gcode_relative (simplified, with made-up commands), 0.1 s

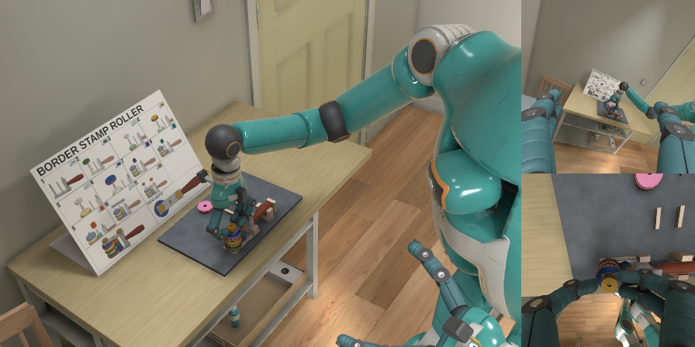R 432 -369 64, 1 0 -100, -85 -52 -1, 25, tips 0 -22 130, 12 21 130, -12 20 131. L 389 162 392, 38 -92 -7, -83 -37 43, 126, tips 0 75 145, 12 -74 147, -12 -74 147. Base. Camera 689 583 993, -26 -74 -62, -93 37 -5

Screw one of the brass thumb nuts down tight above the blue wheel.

T1 G91 G1 X-0.6 Y0.5 Z1.0 A0.0 B0.0 C11.5 S25.5
